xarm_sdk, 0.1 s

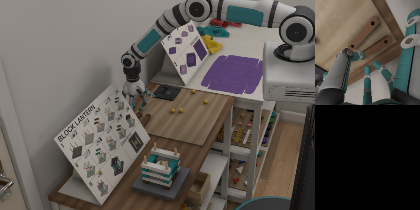R 716 -109 65, -1 0 -100, 96 -28 -1, 30, tips 0 -23 146, 113 -36 129, 13 19 146, -13 18 146, -108 -35 134. Base. Camera 230 1394 1074, 21 -82 -54, -98 -22 -5
arm.set_servo_cartesian([715.7, -108.7, 65.4, -179.7, 0.1, 73.8])
arm.set_gripper_position(159)
arm.move_thumb(0.0, -22.7, 146.4)
arm.move_index(112.7, -36.4, 129.2)
arm.move_middle(13.2, 18.7, 146.5)
arm.move_ring(-13.4, 18.4, 146.1)
arm.move_little(-107.8, -35.2, 133.8)
base.move(0.0, 0.0, 0.0)

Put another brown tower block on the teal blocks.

arm.set_servo_cartesian([715.5, -108.8, 66.2, -180.0, -0.1, 73.8])
arm.move_index(112.2, -36.1, 129.5)
arm.move_middle(13.2, 18.8, 146.4)
arm.move_ring(-13.4, 18.6, 146.1)
arm.move_little(-111.0, -36.2, 130.6)
base.move(-0.1, 0.0, 0.0)
